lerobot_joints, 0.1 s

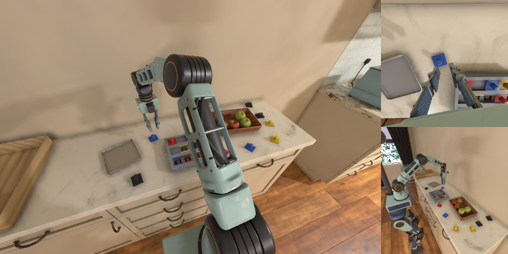R joints -2 46 19 72 -15 65 6, 620 131 98, 0 -1 -100, 26 -96 1, 30. Torso joints 395. Base. Camera -1 110 637, 70 -22 -68, -30 -95 0
{"j1.pos": -1.9, "j2.pos": 45.8, "j3.pos": 18.6, "j4.pos": 71.7, "j5.pos": -15.0, "j6.pos": 65.2, "j7.pos": 6.3, "grip.pos": 21, "t1.pos": 394.7, "forward.pos": 0.0, "left.pos": 0.0, "turn_left.pos": 0.0}

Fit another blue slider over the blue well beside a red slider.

{"j1.pos": -3.7, "j2.pos": 49.1, "j3.pos": 18.7, "j4.pos": 67.3, "j5.pos": -15.3, "j6.pos": 66.0, "j7.pos": 6.1, "grip.pos": 21, "t1.pos": 394.7, "forward.pos": -0.1, "left.pos": -0.2, "turn_left.pos": 0.0}
